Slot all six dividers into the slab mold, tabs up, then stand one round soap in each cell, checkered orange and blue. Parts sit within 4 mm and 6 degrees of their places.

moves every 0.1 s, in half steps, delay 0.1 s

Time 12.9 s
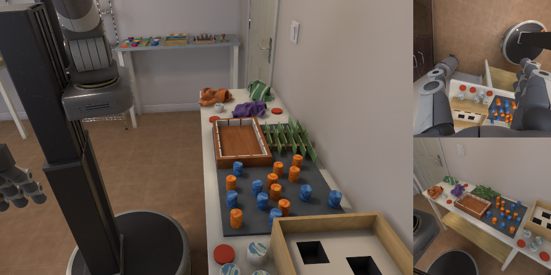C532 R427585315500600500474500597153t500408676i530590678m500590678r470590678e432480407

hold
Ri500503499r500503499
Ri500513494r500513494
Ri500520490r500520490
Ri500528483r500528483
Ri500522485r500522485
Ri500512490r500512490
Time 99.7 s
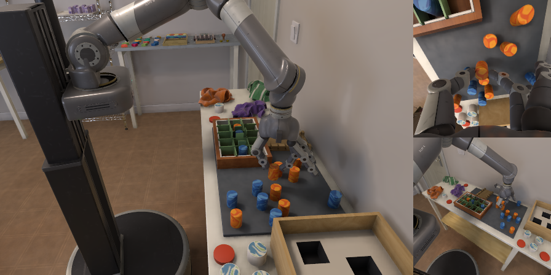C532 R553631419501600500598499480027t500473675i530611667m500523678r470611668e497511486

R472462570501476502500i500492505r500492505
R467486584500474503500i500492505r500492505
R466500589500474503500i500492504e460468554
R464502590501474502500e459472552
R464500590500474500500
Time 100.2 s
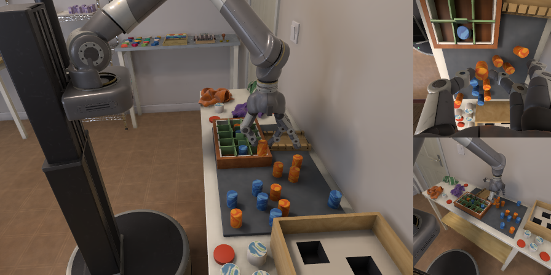C532 R545624441501600500600499504027t500473675i530599675m500523678r470600674e485499500

R466500589500474500500i500497501
R466500589501476502500
R467502584500478503500
R474508566498484501500e469490532
R483512547500490500500e482500526
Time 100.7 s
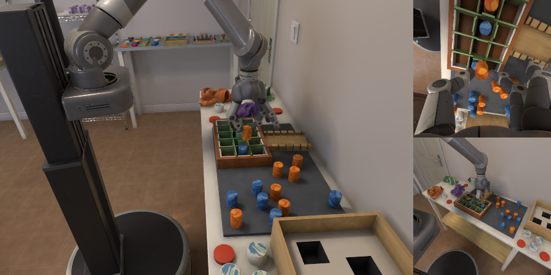C532 R535624464501600499596499527027t500473675i530595676m500523678r470600675e472492510

R490510524
R498504507501500502500
hold
hold
R500530500
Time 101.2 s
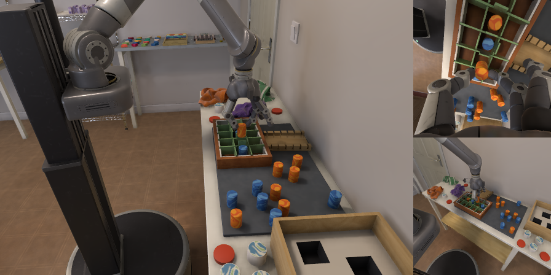C532 R534626469500600500596500529027t500473675i530595676m500523678r470600675e472492512

R498558501
R500560500
R500544500
R499528498
R500516500t500506498m500491497
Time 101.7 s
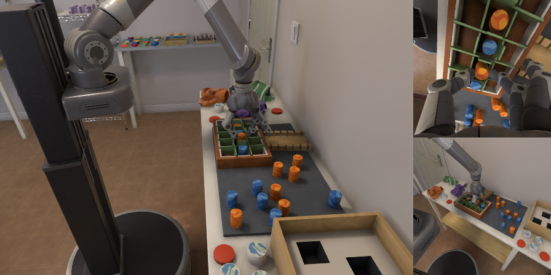C532 R533639469500600500596500529027t500473675i530595676m500523678r470600675e478499511

R500508500t500502499m500497499
R500504500t500499500m500501500
Rt500498500m500502500
Rt500497500m500503500
hold
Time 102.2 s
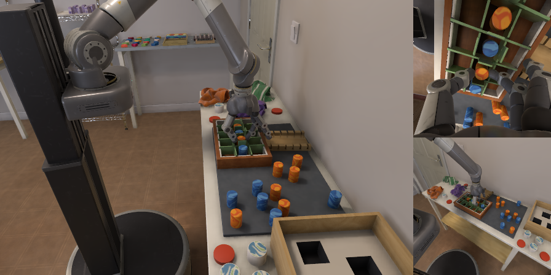C532 R533641469500600500596500529031t500471675i530595676m500526678r470600675e479500511

Ri500502499m500502500r500502499
Ri500514492m500502500r500513492
R499490498i500520489r500514491e494498505
R499468498i500518489r500514491e482484506
R505454494500498500500t500497500i500513491m500503500r500512491e482476496
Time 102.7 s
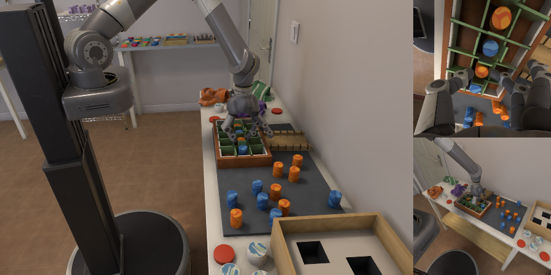C532 R533639469500600500596500529036t500469675i530610668m500528678r470611668e477498512

R521460475500492500500i500511491r500511491e499484481
R539474452500480500500r500508493e521498465
R554488431500462500500i500506496e540508443
R563498420500448500500i500503498e551514428
R565500416500444500500r500501499e552520422
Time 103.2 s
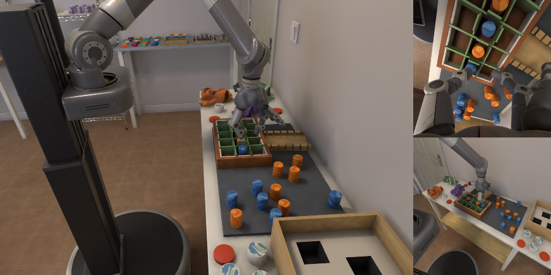C532 R543631457501600500587500549041t500467676i530624657m500531678r470624658e484498500

R566502417500442500500
R563506420500444500500
R554514428499452498500
R539528449499466498500
R523532473500482497500
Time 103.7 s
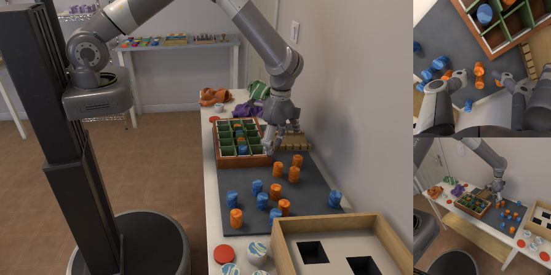C532 R560634436500600500552500586042t500467676i530625657m500531678r470624657e495506480

R509518491500494497500
hold
hold
hold
R498522501
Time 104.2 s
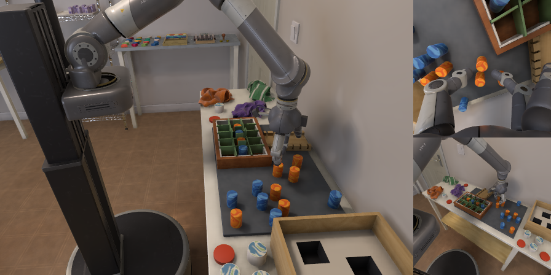C532 R562637433501600500547500588042t500467676i530625657m500531678r470624657e496508478

R497542502e514526505
R498542501
R501528502t500503500m500495500
R498514501500500500500t500510500
Rm500495500
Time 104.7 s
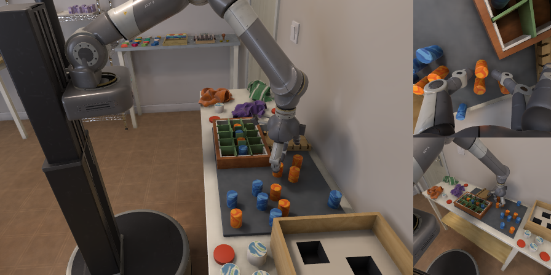C532 R561645434500600500547500588038t500468676i530625657m500529678r470624657e499513478

R500502500t500504500m500494500
Rm500499499
Rt500502499i500499501m500494498r500499501
Rt500505498i500495504m500491497r500493506
R500496500t500508498i500493506m500488497
